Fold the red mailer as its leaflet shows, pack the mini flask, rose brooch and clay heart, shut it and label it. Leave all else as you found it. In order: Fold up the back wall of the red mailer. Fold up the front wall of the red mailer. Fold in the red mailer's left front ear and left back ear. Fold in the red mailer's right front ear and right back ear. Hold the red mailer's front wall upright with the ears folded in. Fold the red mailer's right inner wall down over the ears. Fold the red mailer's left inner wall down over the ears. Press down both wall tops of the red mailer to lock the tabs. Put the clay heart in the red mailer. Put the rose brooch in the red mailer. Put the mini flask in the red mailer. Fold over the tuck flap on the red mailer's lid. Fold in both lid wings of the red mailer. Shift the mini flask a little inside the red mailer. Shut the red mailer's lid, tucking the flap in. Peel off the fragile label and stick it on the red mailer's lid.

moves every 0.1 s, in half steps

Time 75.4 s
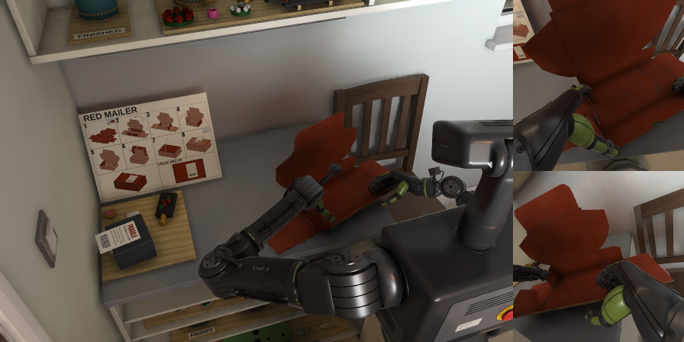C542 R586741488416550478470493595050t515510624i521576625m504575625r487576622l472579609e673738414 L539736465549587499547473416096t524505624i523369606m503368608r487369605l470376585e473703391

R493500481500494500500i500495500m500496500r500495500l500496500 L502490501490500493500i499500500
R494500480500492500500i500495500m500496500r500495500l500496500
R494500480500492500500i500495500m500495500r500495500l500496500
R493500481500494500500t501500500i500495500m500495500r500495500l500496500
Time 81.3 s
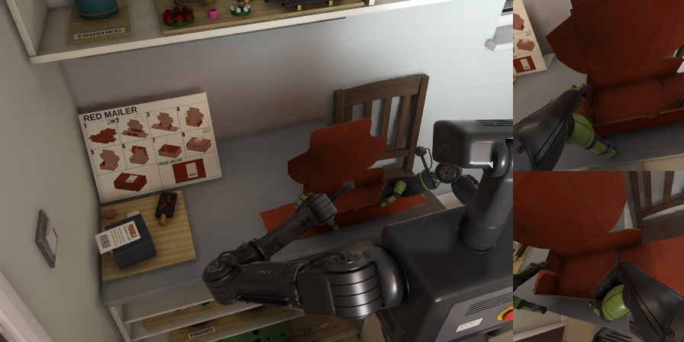C542 R585740479424546453476547585000t515528623i520539621m504548626r488554620l473565609e672734423 L543741465540591515547493412096t516502625i524368606m503369608r487369605l470376585e475707390

Rt508532487i499492495m502484489 Lt499493501i498501500
Lt502499500m501500500
Lt502501500
hold
Lt501501500i499499500
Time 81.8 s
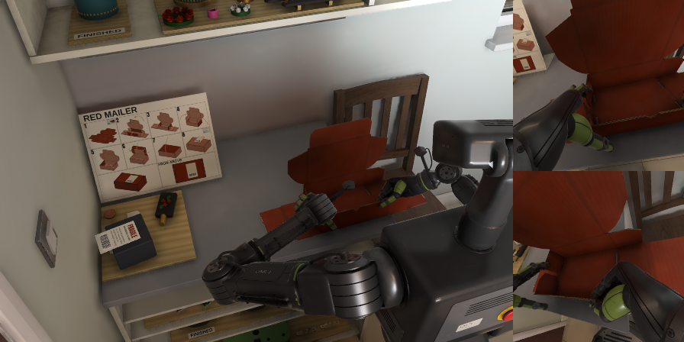C542 R585740479424546453476547585000t515528623i520539621m504548625r488554620l473565609e672734423 L543741465540590515547493412096t516495626i523369606m502368608r487369605l470376585e475707390

Lt500501500m501501501
hold
Li499500500
hold
Rt509532487i499493496m502483488 Lt499500500
Lt499504499
Lt500499500
Lt501492502
Lt502491502
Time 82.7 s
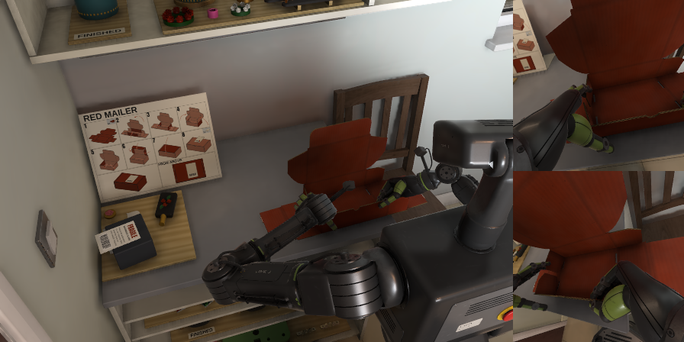C542 R585740479424546453475546585000t515528623i520539621m504548625r488554620l473565609e672734423 L543741465540591515547493412096t516495626i523368606m503368608r487369605l470376585e475707390

Lt500493501
Lt498495500
Lt498497500
Lt499499500
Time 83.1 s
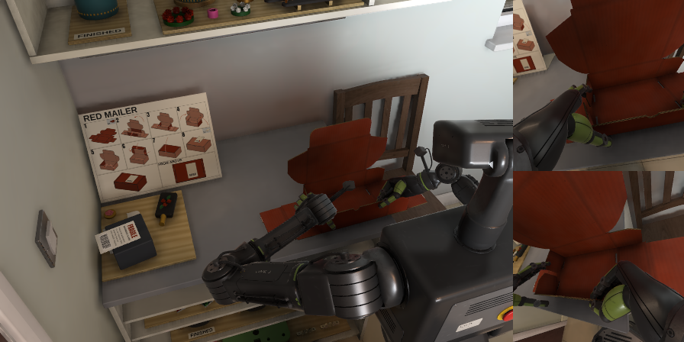C542 R585740479424546453475546585000t515528623i520539621m504548625r488554620l473565609e672734423 L543741465540591515547493412096t515487627i523368606m503368608r487369605l470376585e475707390

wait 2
R501504498t504517495i499497498m501491494r500499500 L499502502
R502502496t499500500i500499500m500499500r500499500 L498504504
R501502494t500498500i500502500m500502500r500502500l500502500 Lm501500501
R501500494t500496500i502503500m500504500r500504500l500505500
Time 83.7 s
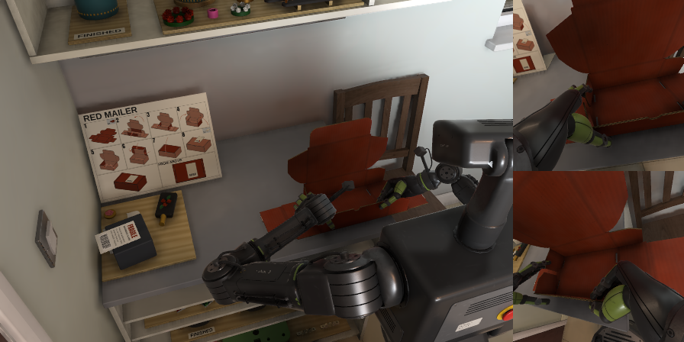C542 R586740478425546453476547585004t514525624i520540622m504549625r488555620l473566609e672734423 L543742466540591515547494412096t515487627i524368606m502368608r487369605l470376585e475707390

Rt501492500i502517501m500517500r500512501l500511500 Li498500500
R503498499t501480500i503538502m500526501r499523501l499521501
R513498500510498502500t502473499i503544501m500527500r500526501l499522500 Lt498502500
R525498498519498507500t500486500i499526501m500517499l500513499 Lt497506499m501502501
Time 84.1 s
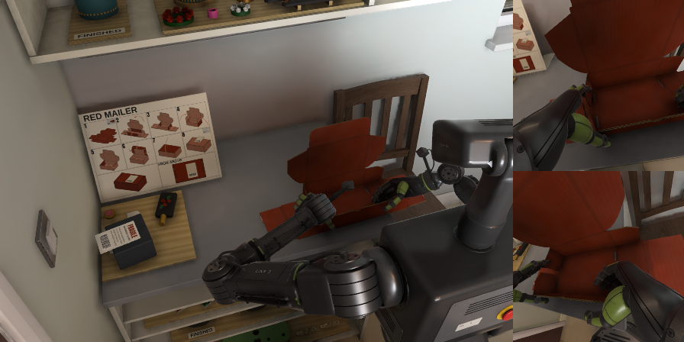C542 R587740478425547454475545586049t515508624i523572624m504572626r487576622l473585610e673734422 L543742466540591515547493412096t514488627i523368607m502367608r487369605l470376585e475707390

R531500499523500508500t499500500i498512501m500512499
R533502500524500509500t501508501 Lt497504498i499500499
R531502499524498509500t500506500l500499500 Lt499504498
R531500499523498508500t500503500i500501500l500497501 Lt501505499i499499499
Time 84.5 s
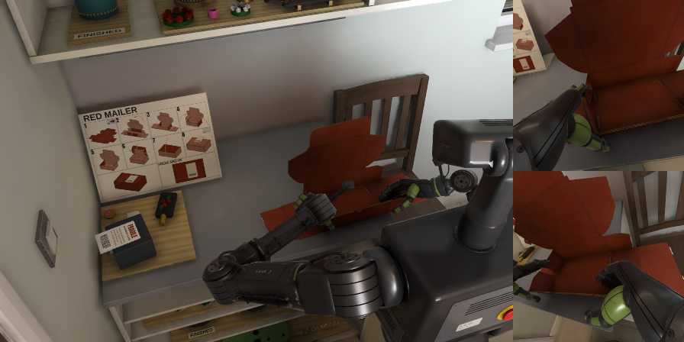C542 R594741479422549462472527592060t516508624i521584625m504584625r488585622l473590609e679735414 L543742466540591514547493412096t511494625i523369606m502368608r487369605l470376585e475707390

R531500499523498508500 Lt506505499
R531500499523500508500 Lt492493501
R531502499524500509500 Lt490491501
R529502500524498509500 Lt489494500
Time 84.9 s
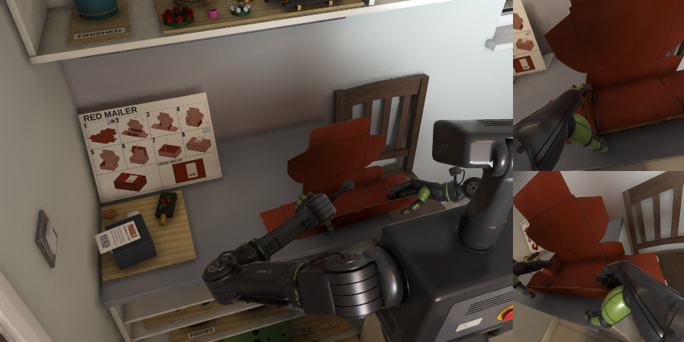C542 R602742479419551472471506595060t515509624i521584625m504584625r488585622l473587610e683735406 L543742466540591514547493412096t505491626i524369606m502368608r487369605l470376585e475707390

R529502500523498508500 Lt489500497
R529500500521500507500 Lt490502497i499500500
R518500499513500506500 Lt494501498
Lt497501499
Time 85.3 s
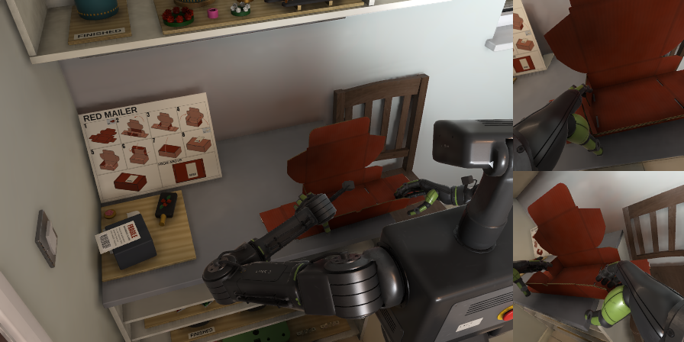C542 R607742480416550478470493595060t515509624i521584625m504584625r488585622l473587610e684735400 L543742466540591515547493412096t495493623i524369606m502368608r487369605l470376585e475707390

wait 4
R499498497
Lm501501501
hold
Li498500500
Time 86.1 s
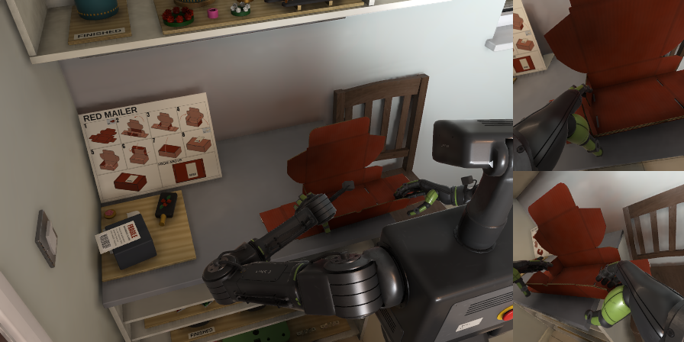C542 R606742480416550477470493595060t515509624i521584625m504584625r488585622l473587610e684735400 L543742466540591515547493412096t494494623i523369606m503368609r487369605l470376585e475707390

R498498499
R497498501
R493498519
R491500540500498500500
R488500550 Li499500500
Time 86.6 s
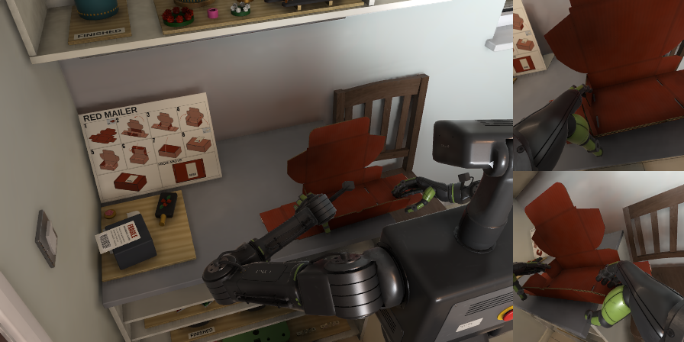C542 R605742484416550477470493595060t515509624i521584625m504584625r488585622l473587610e682735405 L543742465540591515547493412096t494494623i523369607m502368609r487369605l470376585e475707390

R486500551501498498500
R478498547
R470498541 Lm501501500
R462500531
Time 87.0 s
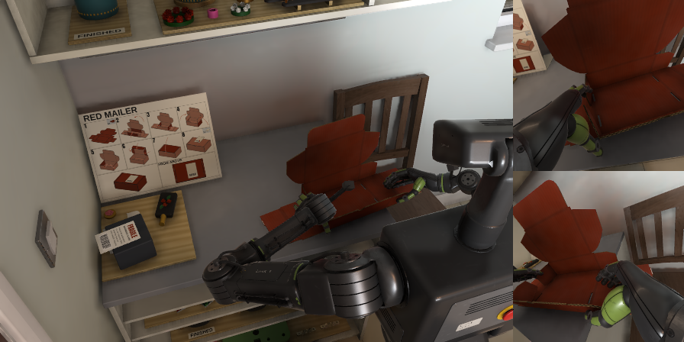C542 R600743495417550476468493595060t515509624i521584625m504584625r488585622l473587610e677735415 L543742466540591515547493412096t494494623i523369607m503368609r487369605l470376585e475707390

R459498518502500501500
R459498508
R460498497
R463498490
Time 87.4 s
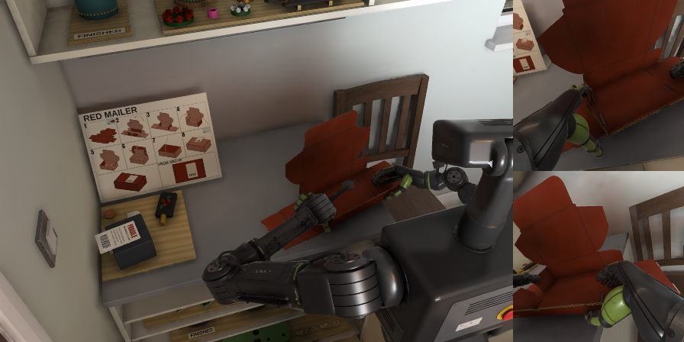C542 R591743497417550476468493594060t515509624i521584625m504584625r488585622l473587610e671737419 L543742466540591515547493412096t494494623i523369607m503368608r487369605l470376585e475707390

R465498484 Lm501500500
R466498482
R468498483
R481498489
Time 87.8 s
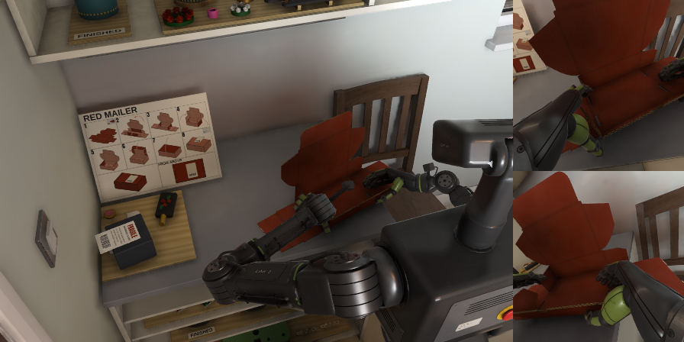C542 R584743494417550476468492594060t515509624i521584625m504584625r488585622l473587610e668738419 L543742466540591515547493412096t494494623i523369606m502368608r487369605l470376585e475707390

hold
hold
Li498501501
hold
hold
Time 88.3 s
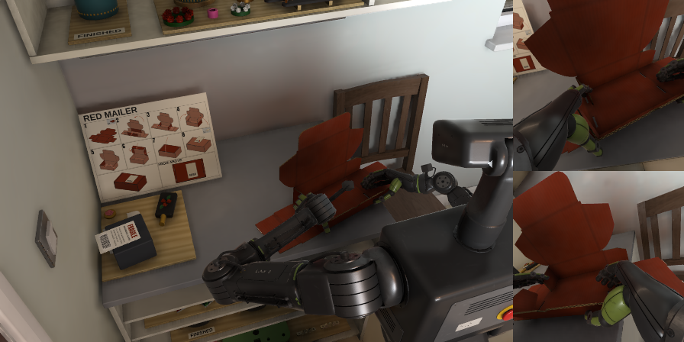C542 R583743494417550476468492594060t515509624i521584625m504584625r488585622l473587610e667738418 L543742466540591515547493412096t494494623i524368607m501368608r487369605l470376585e475707390

R501498489i500495500m500495500r500495500l500496500 L500492500494500495500t500500501i499501500m501500500l500500499
R502496481 L501484503484498491500t500499500i500500499m501500500l500499500
R504496478500502500500i500495500m500495500r500495500 L501482503481498489500t500503498i500498498m500499499l499498497
R504498478i500495500m500495500r500495500l500497500 L501482503481500489500t501505497
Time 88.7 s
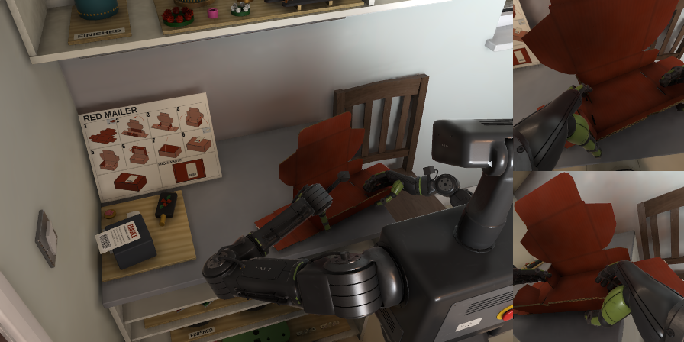C542 R583743490417550476469493595055t515509624i521579625m504579625r488579622l473583610e669739416 L543739466546589505548480414096t492496621i524368605m501367607r487369605l469375583e475705392

R502498477i500495500m500495500r500495500l500497500 L501482503483498490500t503504499l500499499
R502496477i500495500m500495500r500495500l500497500 L499484502484498491500t502505499
R504498478i500495500m500495500r500495500l500497500 L500490500489500495500t507517496i499501500m501501500l500500501
R506498478500502500500i500496500m500495500r500495500l500497500e501506478 L500494500t510522494i499502501m502502501
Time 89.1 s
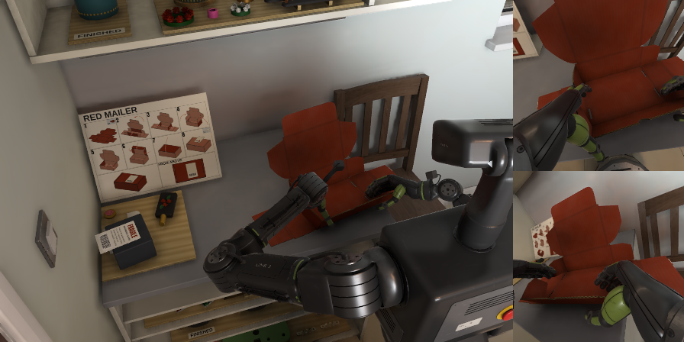C542 R584743486417550477469493595048t515509624i521573625m504573625r488573622l473579610e671739412 L544737466550586497547469417096t498507619i523368605m502367607r487369605l469375583e476704395

R506496478i500496500m500495500r500495500l500497500 Lt514525491i498502501
R504498478i500496500m500495500r500495500l500497500 Lt512521491i499502501m502502501
R503498479i500496500m500495500r500495500l500497500 Lt509515492i499501501l500499499
R503496479i500496500m500495500r500495500l500497500 Lt506510495
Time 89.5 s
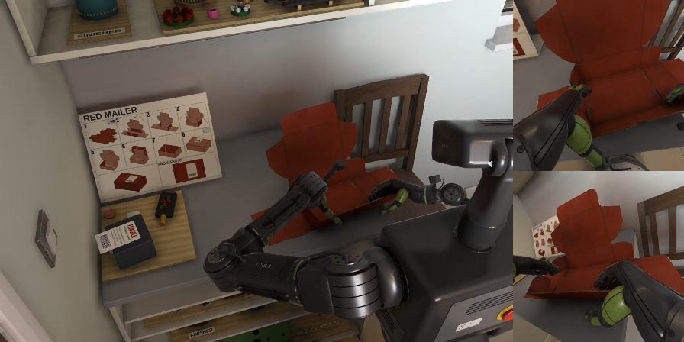C542 R585742481417550477470493595043t515509624i521568625m504566625r488567622l473575610e672740408 L544737466550586497547470417096t512532609i522370606m504369608r487369605l469375584e476703395

R504496478i500496500m500495500r500495500l500497500 Lt504505497
R504498478500502500500i500496500m500495500r500494500l500496500 Lt502503498
R504498478i500496500m500495500r500494500
R504496478i500496500m500495500r500494500l500496500
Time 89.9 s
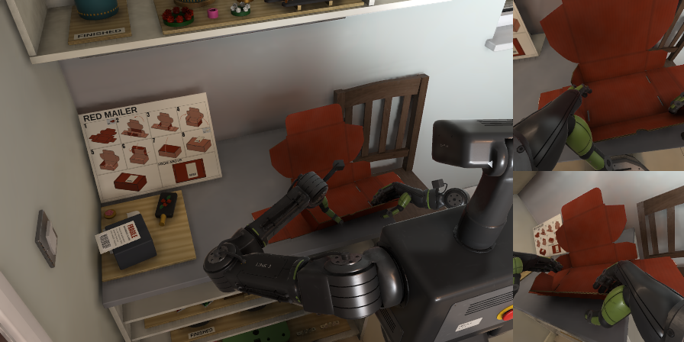C542 R586742477416550478471493595037t515509624i521563625m504560625r488560622l473571610e673740403 L543737466550586497547470417096t515536607i522370607m504369608r487369605l469375583e476703395

R504498478i500496500m500495500r500501500l500495500
R504498478i500496500m500495500l500495500 L501496498
R504498478i500495500m500495500l500495500 L501488494
R504496478i500495500m500495500l500494500 L503478488
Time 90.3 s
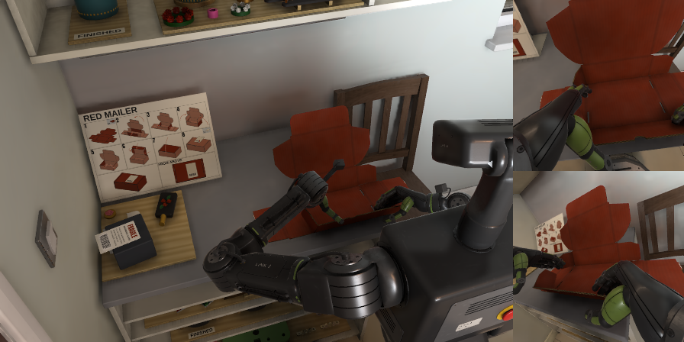C542 R586742472416550478471493595032t515509624i521558625m504555626r488562622l473565610e675740399 L544735465550586497547470417096t515536607i522370607m504369608r487369605l469375583e476703395

R504496478500502500500i500495500m500495500l500494500 L502468486500502500500
R503496479i500495500l500494500 L500460487500506500500
R501498487i500495500l500494500 L497452488502510501500
Rt500512500i500498499m500498499r500498499l500493500 L494446489504514502500
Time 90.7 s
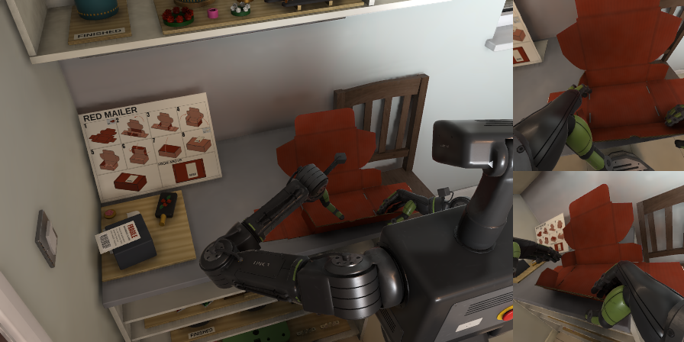C542 R587742469416550479472493596027t515510624i521552626m504551626r488562622l473557610e676740395 L543726463550587495542471414096t515536607i522370607m504369608r487369605l469375583e474700395

Rt501524497i499493496m500495497r500497499 L493448490504516502500
Rt502536492i499487493m500492495r500496499 L493456492504514502500e487472499
Rt504537487i498482492m501491495r500496499 L495474496502508501500
Rt503527490i499487495m501489496l500495499
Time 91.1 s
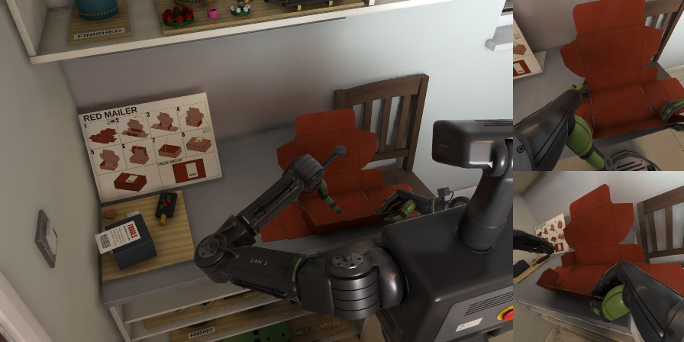C542 R587742469416550479472493596000t516532622i521544622m505548624r488558621l473553610e676740396 L542719462548587493535473411096t515536607i522370607m504369608r487369605l469375583e471694395

Ri498487495m501487495r500497499 L501498498
Rt503526490i498485493
R501500498t503529488i498484492l500499500
Rt503530487r500499500
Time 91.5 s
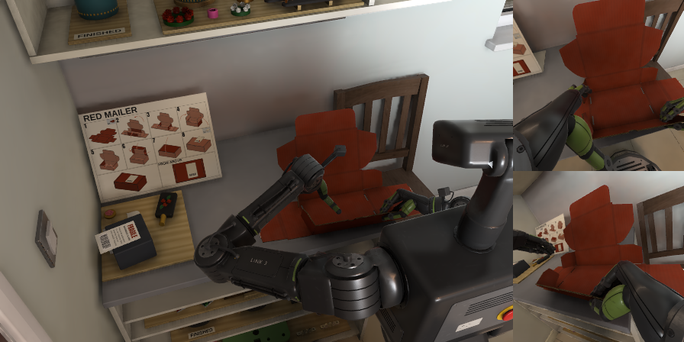C542 R587741469416550479472492596000t515531623i520542623m505546625r488556620l472549609e676740396 L542719462548587493536473411096t515536607i522370607m504369608r487369605l469375583e471694395

Rt502516495i499493496m500494497 L503500503505510504500
Rt500500499i500501500m500501500r500501500 L504502511512528508500
Rt500498500i500503501m500502500r500503500l500502500 L505504518516540512500
Rt500496500i499505501m500504500r500505500l499505500 L504504520518544513500
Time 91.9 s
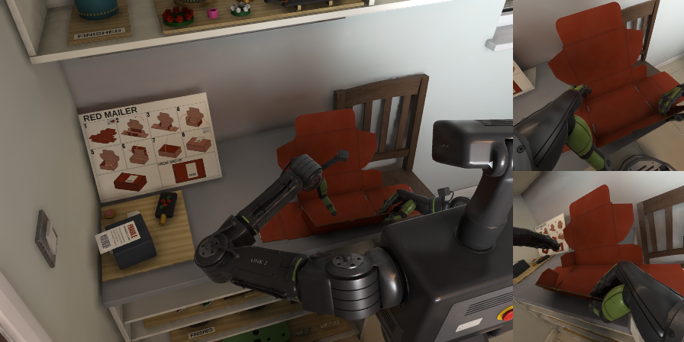C542 R587742469416550479472493596003t516528623i521544623m505548625r488557620l472550609e676740396 L542720464541591491516483403096t515536607i522370607m504369608r487369605l469375583e472695395

Rt500491500i500515501m501517500r500510501l499514500 L507502519518546513500
Rt500478500i500530501m501534501r500523501l499524501 L505502518518546513500
Rt500471501i500540502m500534501r500529502l501531501 L505504518520546514500
Rt500471500i500537502m499531500r500527502l501531498 L506504516520546514500
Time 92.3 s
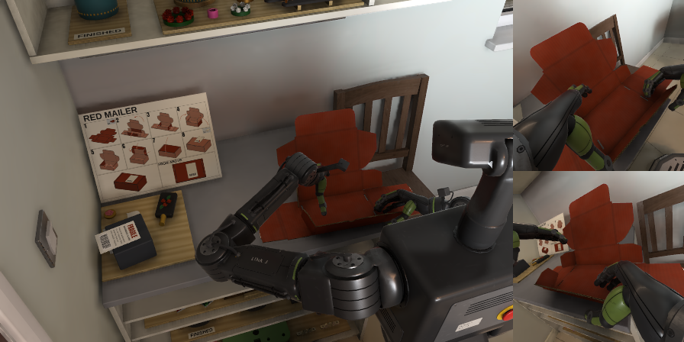C542 R587742469416550479472493596061t516504624i521579626m505581626r487583622l471579611e676740396 L543721469528596492481497402096t515536607i522370607m504369608r487369605l469375583e472695396

Rt500484501i500527501m499519500r500517500l501521496 L506504516519546515500
Rt499494500i500514499m499514499r500513499l501513496 L505504518519548515500
R507498499t499501500i500506499l500509496 L505502518518546513500
R517498497500502500500 L506504516518546513500
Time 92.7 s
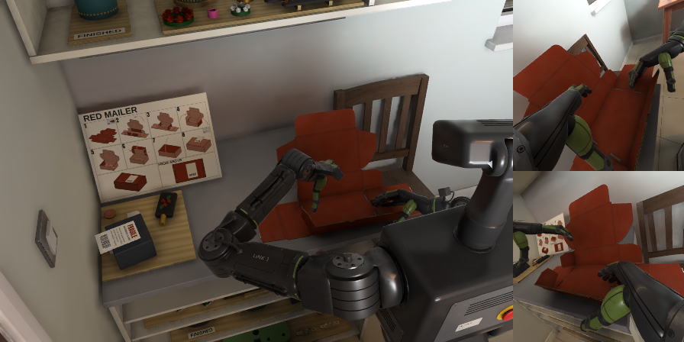C542 R588742469416550479472493596089t515494624i521599626m504598626r487599622l473598606e676740395 L544723473516599498448507415096t515536607i522370607m504369608r487369605l469375583e473694399

R524500496500504500500r500501500l500502499 L508508517518548513500
R527500495500506500500m500501500 L508512517517548515500
R526498496 L510526520511546514500
R526498496500504500500 L520548524504546515500
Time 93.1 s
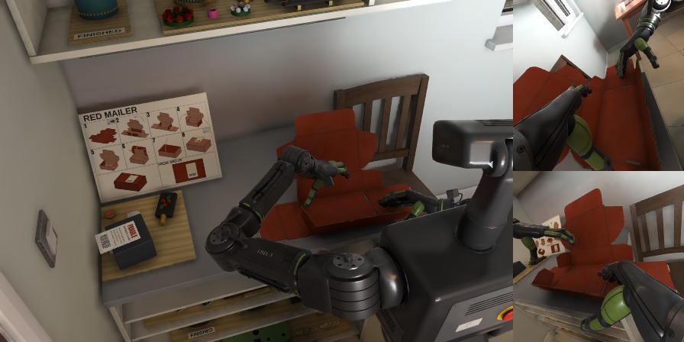C542 R594742469415550482475493597090t515494624i521599625m504599626r487600622l473599605e680738392 L546728478506600503420507440096t515536607i522370607m504369608r487369605l469375583e477695403

R528500497500504500500 L523564526498544514500
R528500497500504500500 L522568523496538514500
R526500496500504500500 L517562516497528512500
R524500496502506501500 L508550506497514505500e523510517
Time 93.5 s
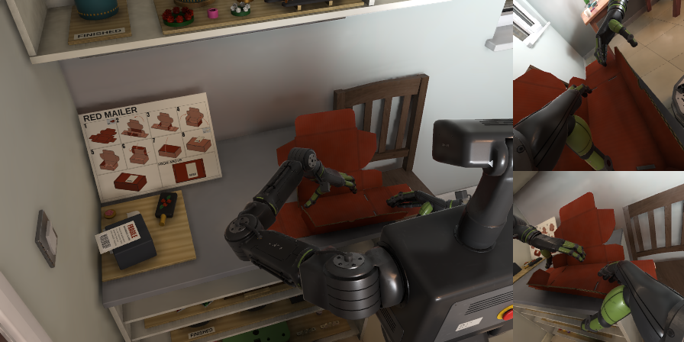C542 R600742468415550485479493597090t515494624i521599625m504599626r487600622l473599605e683736388 L550742483498600500407498462096t515536607i522370607m504369608r487369605l469375583e487698413

R518498495 L502540501499506502500
L499534497
R501498498 L499534497
L498534499
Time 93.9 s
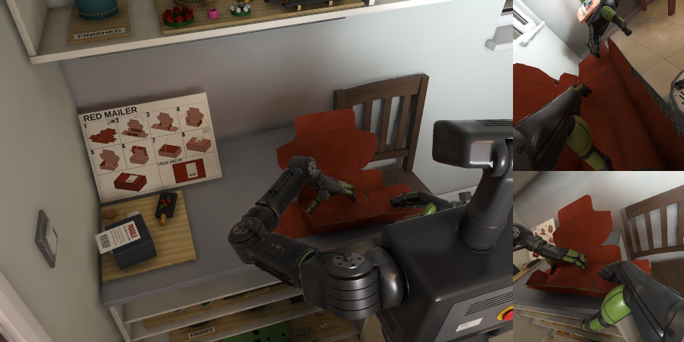C542 R601742468415550487480492598090t515494624i521599625m504599626r487600622l473599605e685735386 L550751483498600499407497464096t515536607i522370607m504369608r487369605l469375583e489701413

L498534499
L499534497
L501524498
Lm500503502
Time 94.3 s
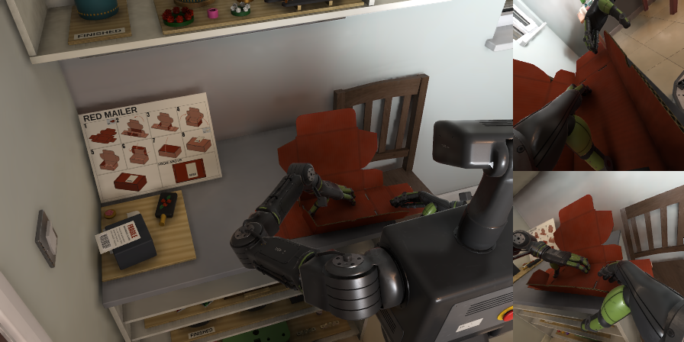C542 R601742468415550487480492598090t515494624i521599625m504599626r487600622l473599605e685735386 L550755483499600501407500463096t515536606i521369606m504366605r487369605l469375583e490704412

Li499502501m500504503
L497514497t501500500m500505504
hold
Lm500506505
hold
R499500502 Li500502502
Lm500507506
Lt501499501
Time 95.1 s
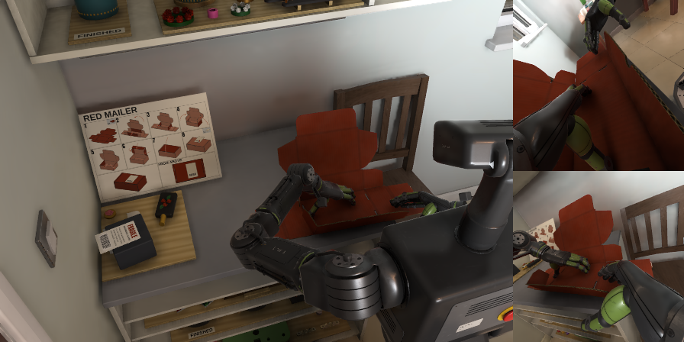C542 R602742468415550487480492598090t515494624i521599625m504599626r487600622l473599605e685735387 L550755483500600502407501464096t515537606i521370607m504367607r487369605l469375583e490705412

Lm500508506
hold
R500498504 Lm500509505
R496500527 L497520497
R492502551497500501500 L495524496
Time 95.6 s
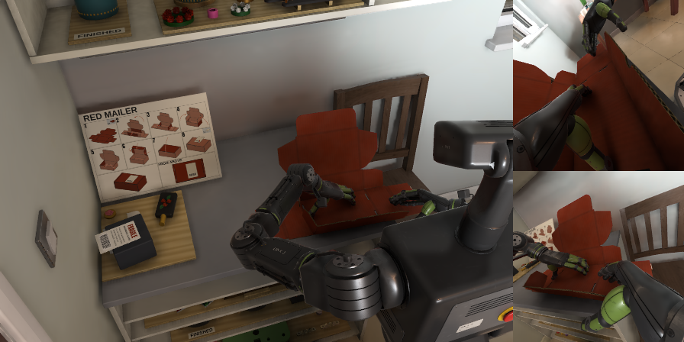C542 R601742472414550486480492598090t515494624i521599625m504599626r487600622l473599605e684736389 L550755483501600502407501464096t515537605i521371608m504368607r487369605l469375583e490705412

R488500565 L495526496t501499502i500501500m500509506
R490500570 Lm500510506
R490502570e472508560
R486502568
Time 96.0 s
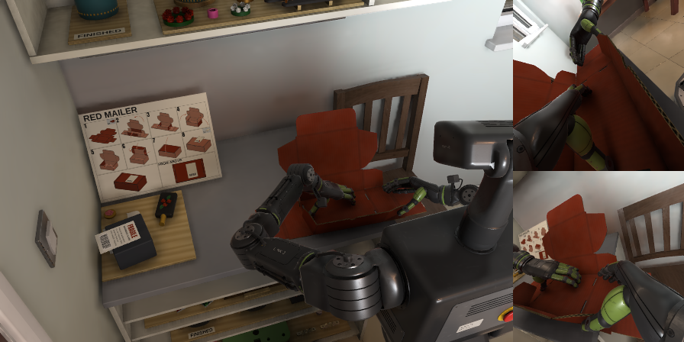C542 R599743485414549486480493598090t515494624i521599625m504599626r487600622l473599605e679737403 L550755483500600502407501464096t516537606i521371607m504368607r487369605l469375583e490705412

R475502555
R468500536 Lt500498502i500499500m500511507
R460500510t500503501
R457500489 Lm499511507
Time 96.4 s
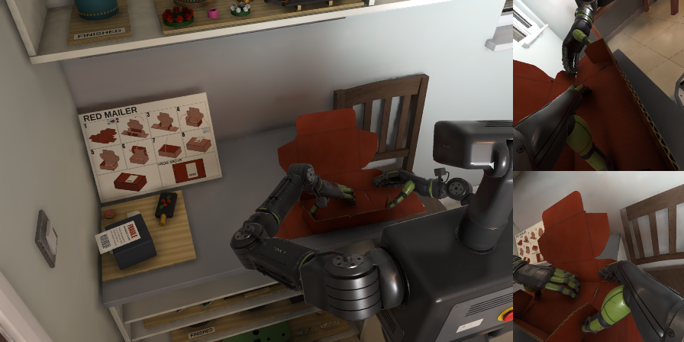C542 R591743492414550485479493598091t514493624i521599625m504599626r487600622l473599605e673739411 L550755484500600502407501464096t516537606i521370607m505368607r487369605l469375583e490705412

R456500482t501503501 Lm499512507
R458500485 Li500501500
R459500488
R466500489t502502501
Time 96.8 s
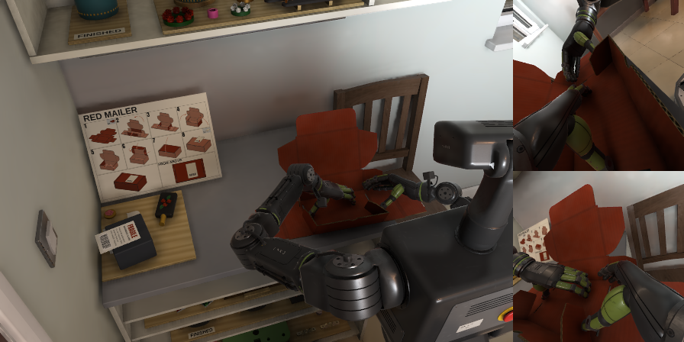C542 R583743489414550485479493598089t514495625i521599625m504599626r487600622l473599605e668741410 L550755483500600502407501464096t516537606i521371607m504368607r487369605l469375583e490705412

R495498497t502501501 Lm499513508
R530498507 Lt499498502
R562498513t501499500 Lt499497502
R579496521
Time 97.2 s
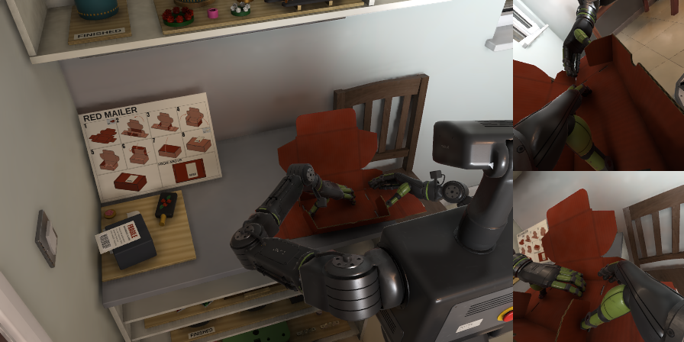C542 R591743490414550486480493598088t516496625i521599625m504599626r487600622l473599605e672740410 L550755483501600502407501464096t515537606i521371607m504368607r487369605l469375583e490705412

R575496539t500499499 Lm499514508
R562494557t499499499 Li500499500
R550492569 Lm499514508
R542494577 Lt500497503
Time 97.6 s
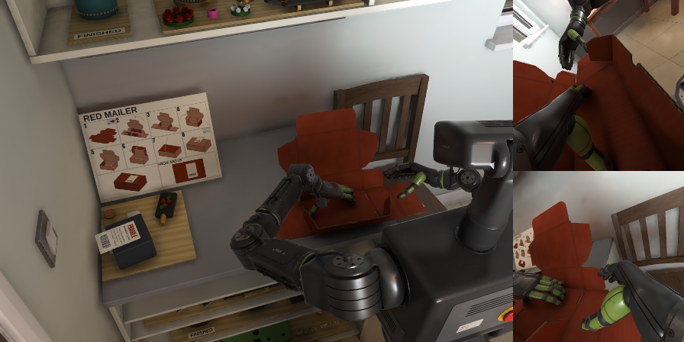C542 R604741503414549486480493598089t515495624i521599625m504599626r487600622l473599605e678735416 L551755483501600502407502464096t515537605i521370607m504369608r487369605l469375583e490705411

R526498582
R503502580
R467506549 Lm499515507
R442508511
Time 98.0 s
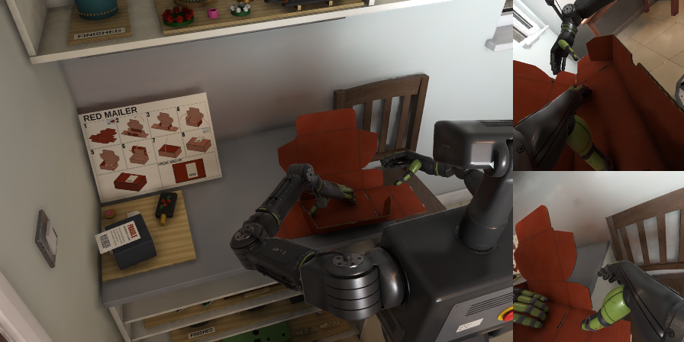C542 R602742516414549485479493598090t515495624i521599625m504599625r487600622l473599605e672732428 L551755484501600502407502464096t515537605i521370607m504369608r487369605l469375583e490705411

R440508481 Lt500496503
R456504462
R480502447 Lm498515508
R503500435e522516446 Lt499496504
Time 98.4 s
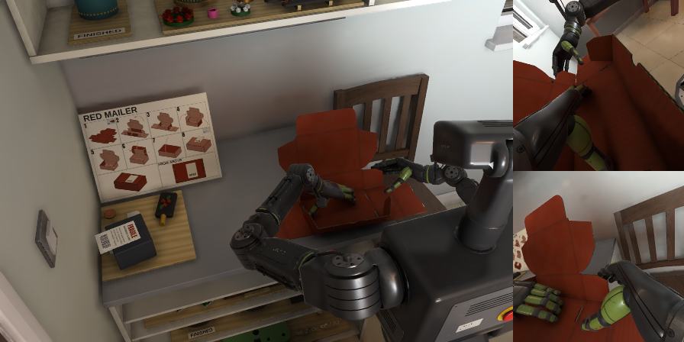C542 R594743509414550486480493598090t515495624i521599625m504599625r487600622l473599605e670735424 L551755484501600502407502464096t515537605i521370607m504369608r487369605l469375583e490705411

R514500432
R512500431
R506500434
R496500441
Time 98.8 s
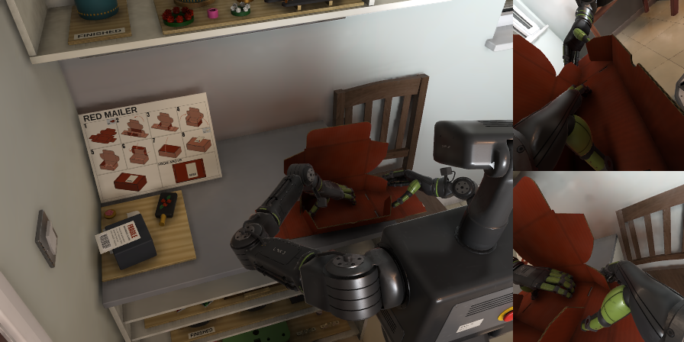C542 R597743492414550486480493598091t515495624i521601625m504599625r487600622l473599605e677737411 L551755483501600502407502464096t515537606i521370607m504369608r487369605l469375583e490705411

R477500463i500497501
R458500487
R450500499i500497501
R452500500 Lm499516508
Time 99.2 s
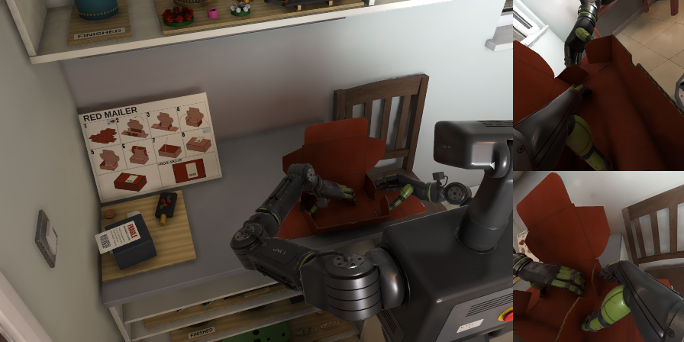C542 R589743489414550486480493598090t515494624i521600626m504599625r487600622l473599605e674739408 L551755483501600502407502464096t515537606i521370607m504369608r487369605l469375583e490705411

R454502499498500499500i501498500 Lt500496503
R455502497
R456500495
R462500496
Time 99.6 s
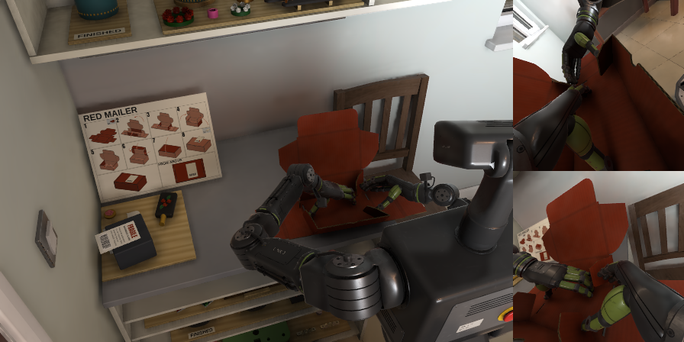C542 R580743488414550486480494598089t514495624i521597626m504599625r487600622l473599605e667741410 L551755483501600502407502464096t515537605i521370607m504369608r487369605l469375583e490705411

R476500500 Lm500516508
Ri500501500
Rt501500501i500502500
R498500499
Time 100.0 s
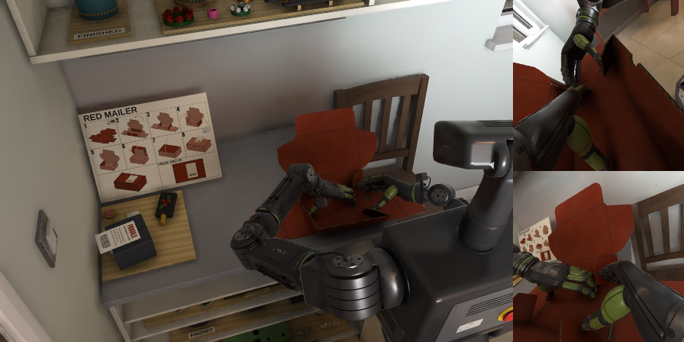C542 R578743488414550486480494598089t515495625i521599626m504599625r487600622l473599605e665742410 L551755483501600502407502464096t515537605i521370607m504369608r487369605l469375583e490705411

hold
Rt501499500
Rt500503501i499497501m500499500
Rt500509502i499495501m500497500
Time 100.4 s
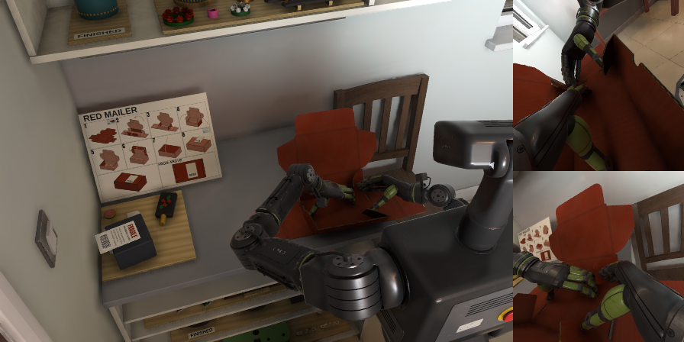C542 R578743488414550486480494598087t515496625i521598626m504599625r487600622l473599605e665742410 L551755483501600502407502464096t515537605i521370607m504369608r487369605l469375583e490705411

Rt500514502i499492501m500496500
hold
Lm499517508
Rt500500499i500501500 Lt501495504
